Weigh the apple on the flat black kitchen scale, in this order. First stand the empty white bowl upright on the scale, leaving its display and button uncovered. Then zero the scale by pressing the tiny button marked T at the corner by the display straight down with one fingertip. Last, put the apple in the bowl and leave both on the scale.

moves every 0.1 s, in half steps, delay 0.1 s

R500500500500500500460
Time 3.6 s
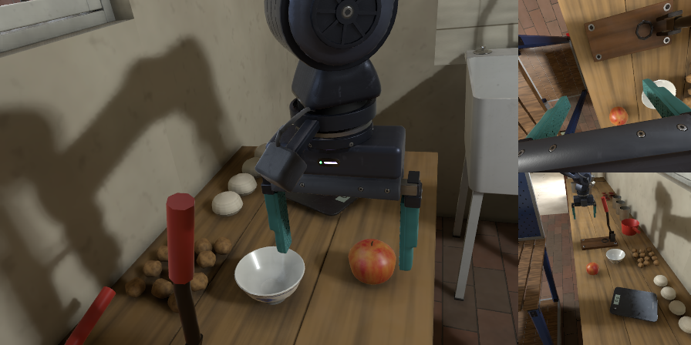C528 R511568329500600500407500537110e620450344

R501506509501502502460
R503518519501502502460
R506536542503506505460
R507556562507510510460
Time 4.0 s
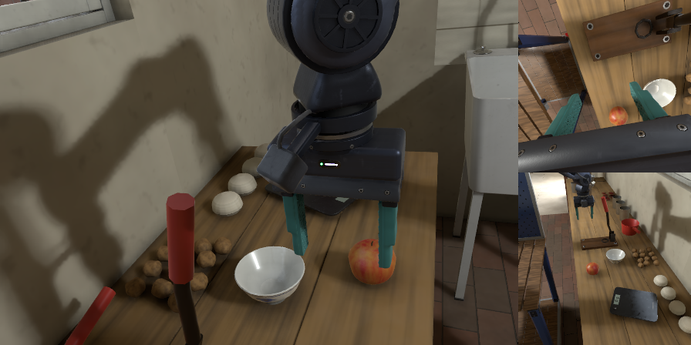C528 R511570331499600500407499538063e620450345

R506572582510514515477
R502584594513520520500
R495588599516524525500
R487588597519528529500
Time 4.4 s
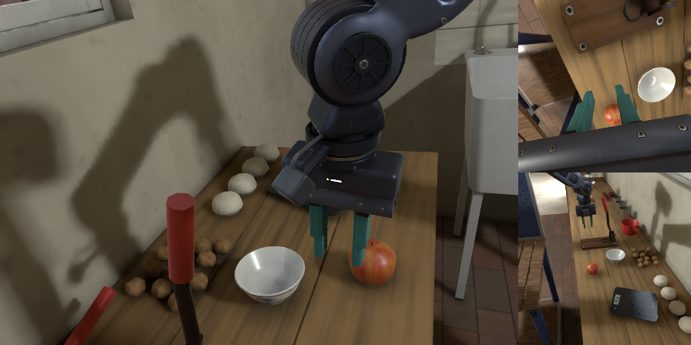C528 R512580342492600505411491544033e619450346

R477586593520528530500
R466586591519528529500
R457586585516526528500
R456586576515524526500
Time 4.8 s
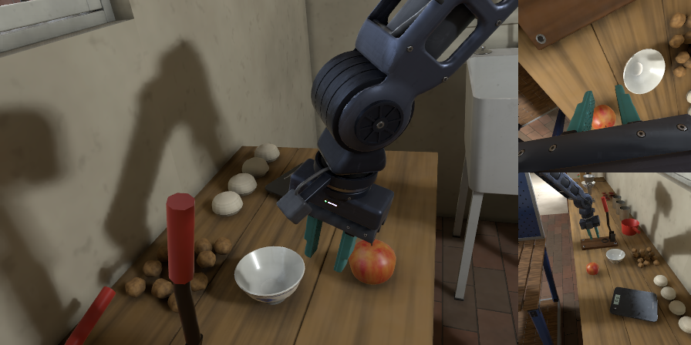C528 R508593357479596517421474555033e615453344

R460578559513520520500
R470564541510514515500
R479544526507508510500
R489526512504504507500
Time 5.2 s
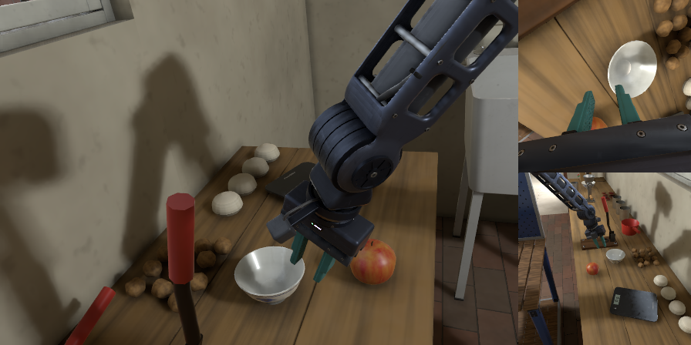C528 R502605365472593525430463561033e605459338

hold
R498504501
hold
hold
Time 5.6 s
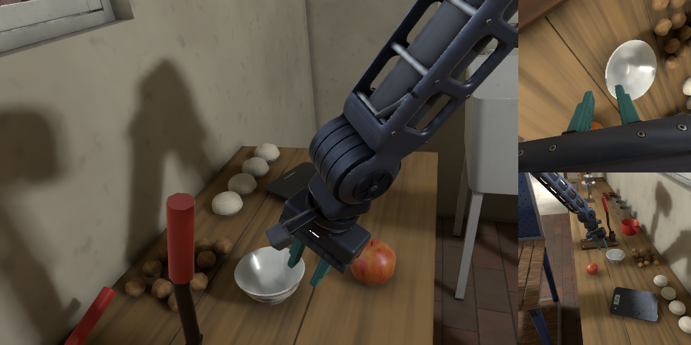C528 R501607367470592526431460561033e602461336

R491512508
R483526518
R474548526
R469562530
R474564526
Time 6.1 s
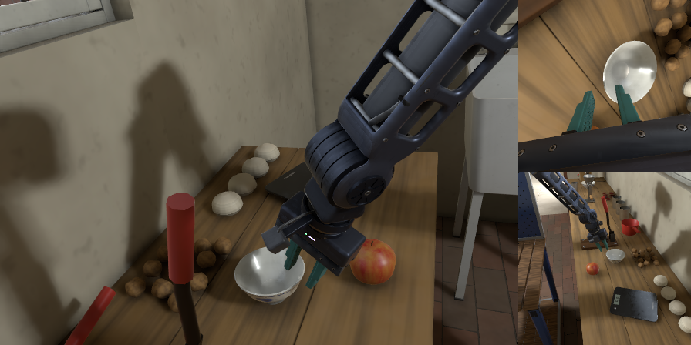C528 R499610368470592526431460561033e599463336

R478554521
R487534513
hold
hold
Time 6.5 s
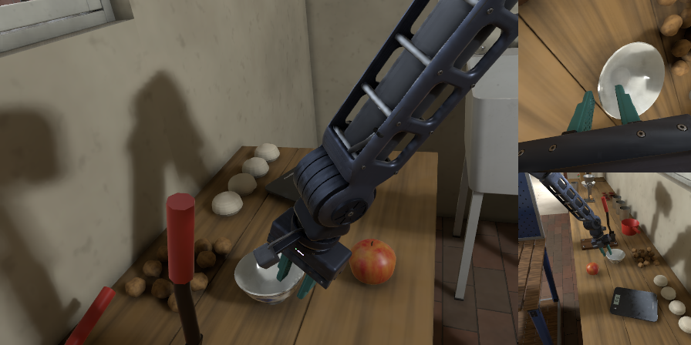C528 R496619372470592526431460561033e592470338

R500502500500500500468
hold
hold
hold
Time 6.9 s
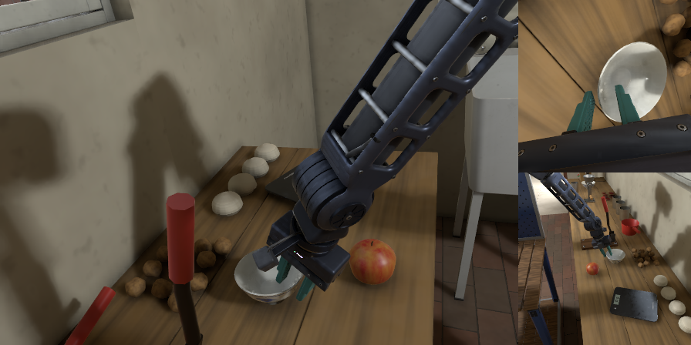C528 R495620372470592526431460561031e592470338

hold
hold
hold
hold
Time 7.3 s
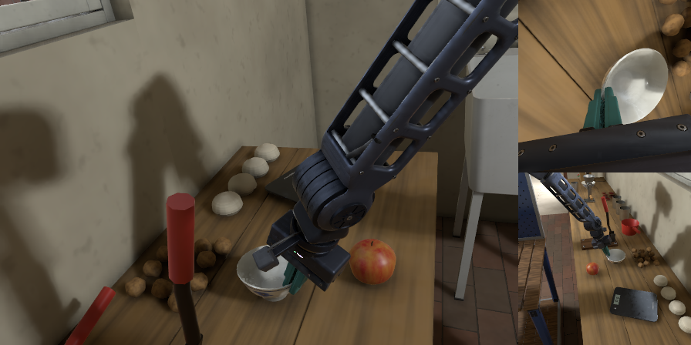C528 R495620372470592527431460561003e592470337

R501484502
R502462506
R507434526
R514418551
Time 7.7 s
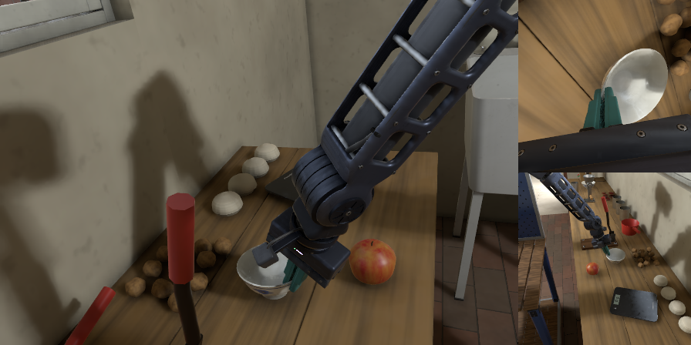C528 R496617373471592526431460561003e593469338

R526426584e557458566
R534444611
R542470630
R546488640
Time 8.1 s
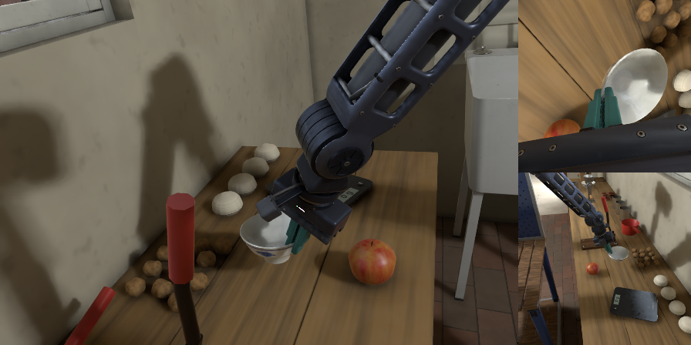C528 R499607384470592526431460561003e600463346

R546500644
R547504646
R547506646
R546506644e530508597
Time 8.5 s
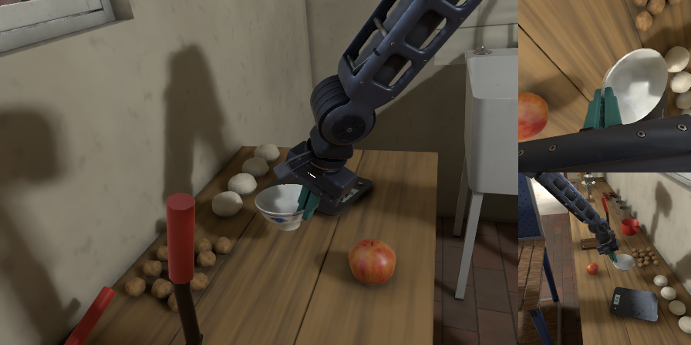C528 R506607406471592526431461561003e605462360

R545506647e532512601
R544506645e536514603
R545506647
R547506646
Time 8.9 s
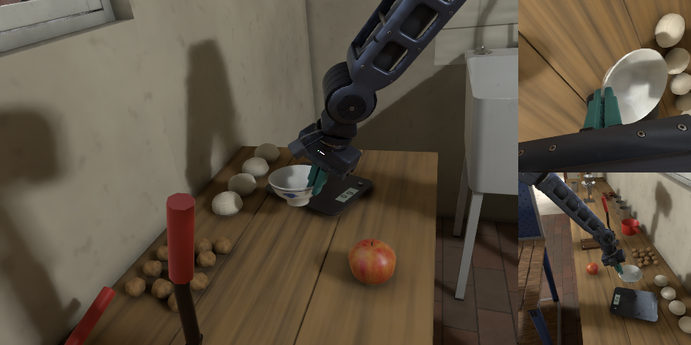C528 R512608428471592526431461561003e609464375

R544504638
R541504629
R532504604
R526502576
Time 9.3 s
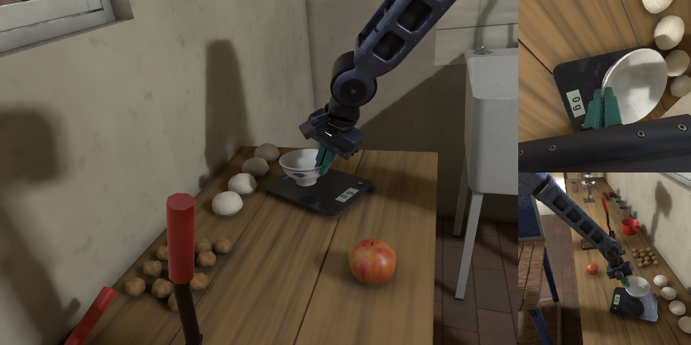C528 R519609448471592526431461561003e614467389

R516500547
hold
hold
hold
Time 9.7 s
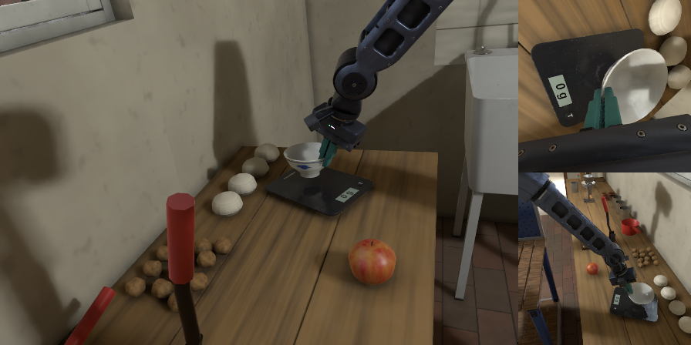C528 R521609456470592526431461561003e617468395

hold
R499508496503500498500
R498516494507500496500
R499524491510500493500
R501526494509500492500
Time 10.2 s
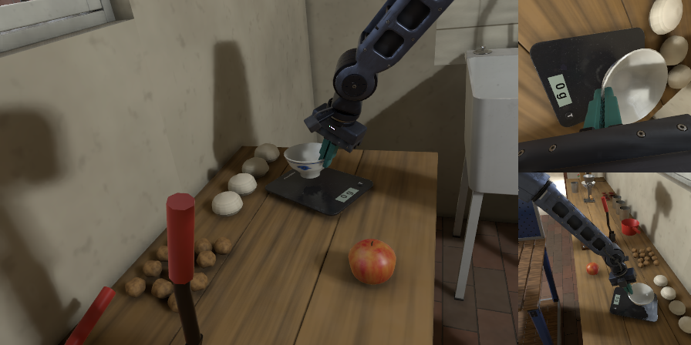C528 R521610456471592527431461561003e616469395

R501526494
R501526497
hold
hold
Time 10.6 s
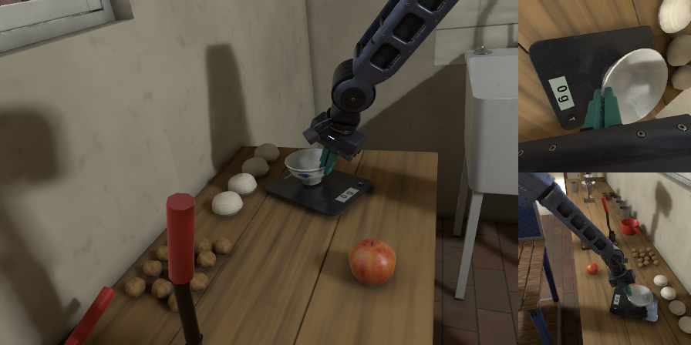C528 R521614455474592530429461559003e611471391

hold
hold
R500502500500500500529
hold
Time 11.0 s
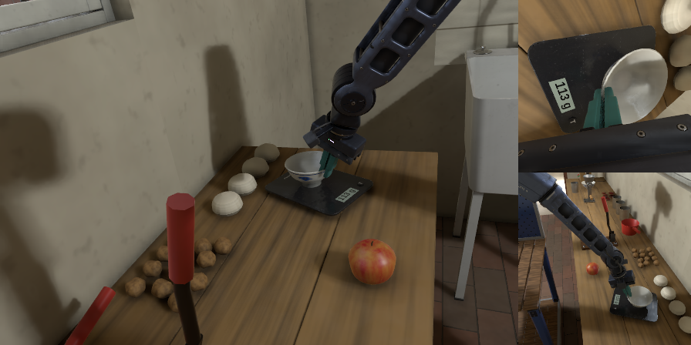C528 R521615455474592531429461559003e610471390

hold
hold
hold
hold
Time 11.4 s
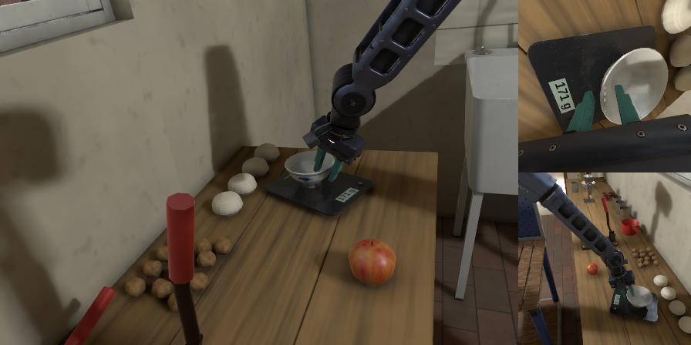C528 R521616455474592531429461559032e609471390

R502498499
R506484494496500498500
R513468487491500494500e537482517
R527450480485500488500e559474528
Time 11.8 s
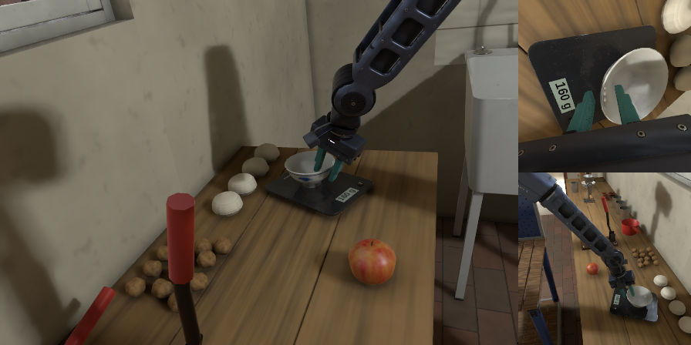C528 R521615455475592530429461559032e610471390

R543442474478500481500
R570460479470498476500
R592488488465498472500
R608518497465498472500
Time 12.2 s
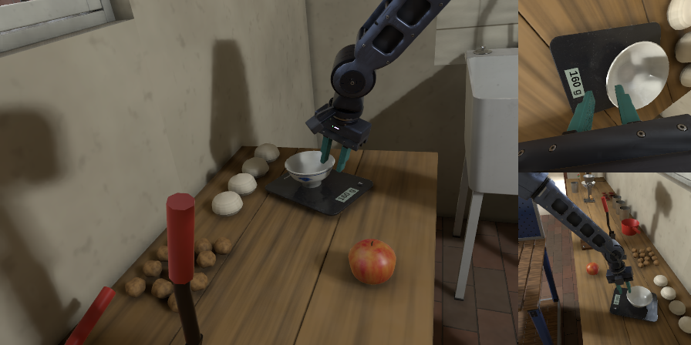C528 R527608452482596522427472562032e619467395

R605536501468498473500
R583540499473498477500
R555538500479500483500
R528526499486500490500
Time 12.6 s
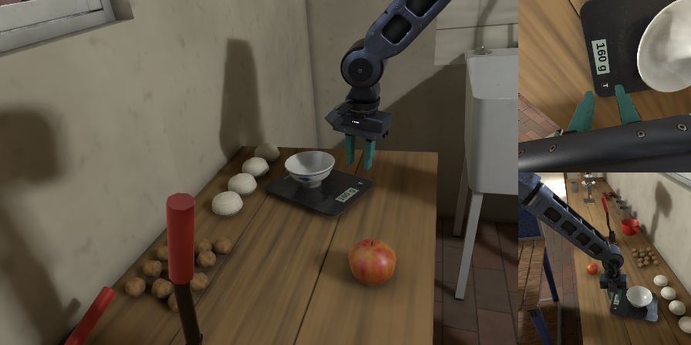C528 R542611452495600506424493564032e626468404

hold
R504506499
hold
hold
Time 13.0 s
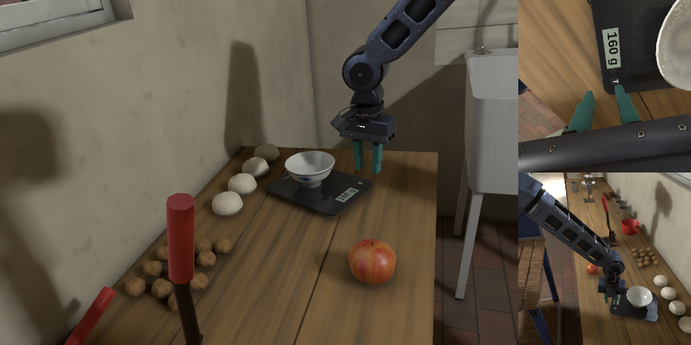C528 R545615451500600500424500565032e626471408

hold
R503518501
R503538501
R503552501
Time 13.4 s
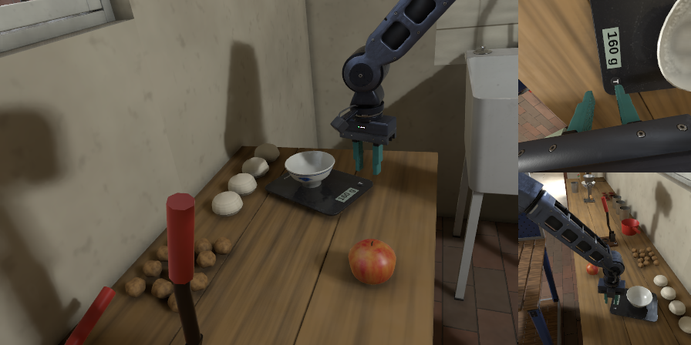C528 R546616451500600500424500565032e626471408

R500556500
R500548500
R500540500
R500526500
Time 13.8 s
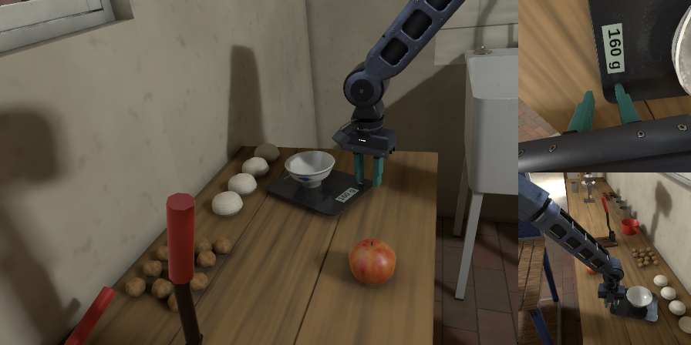C528 R546624452500600500424500565032e623475410

R500514500
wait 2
R502490499
R501468497
R499432496e529468481
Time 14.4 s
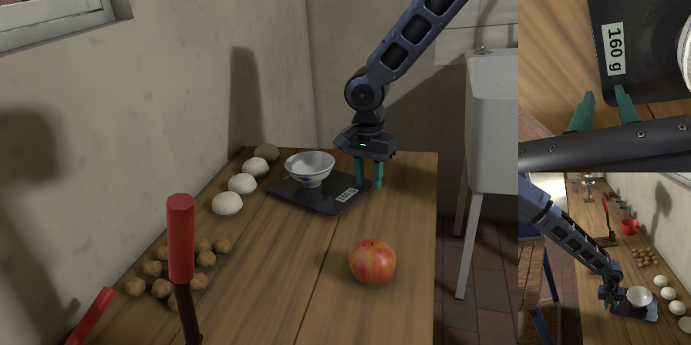C528 R546625452499600500424499565032e622476411

R497404488500500500540e537452469
R490400459500500500540e534444454
R481412424500500500540e520444439
R475438388499500498540e505450430
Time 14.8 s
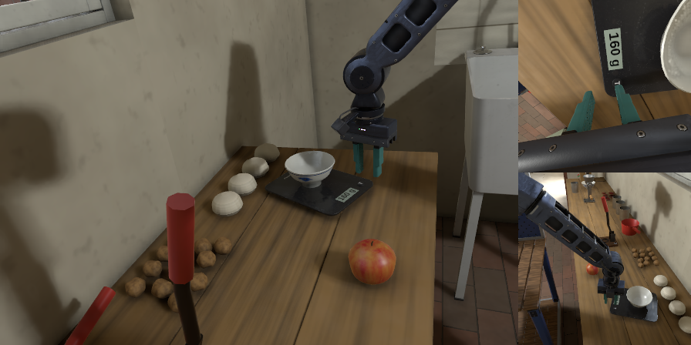C528 R545614450499600500424499565042e627470407

R470460367499500498536e492458429
R468476359e485464429
R467484354e483468430
R466484353500500500500e481472431
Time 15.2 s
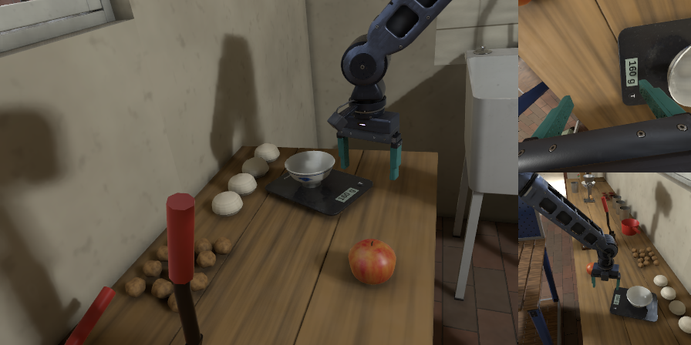C528 R541606432500600500424500565100e627463396

R466486353
R466484353
R466486353
R468488359
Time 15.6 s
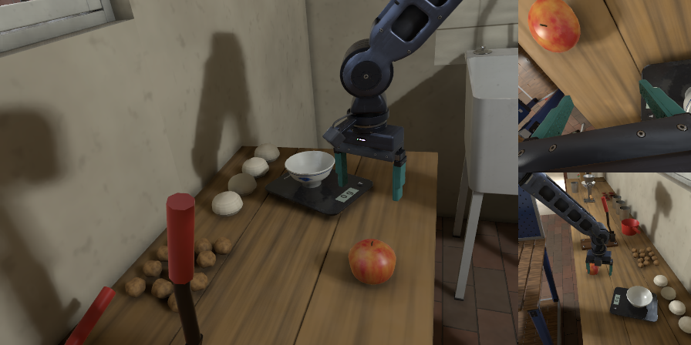C528 R537604410500600500424500565100e624459386

R470492369
R477500395
R483506423
R489506454
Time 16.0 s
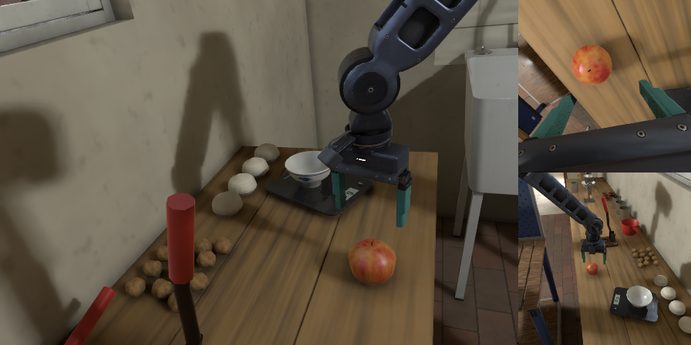C528 R532603390500600500424500565100e621457376

hold
hold
hold
hold
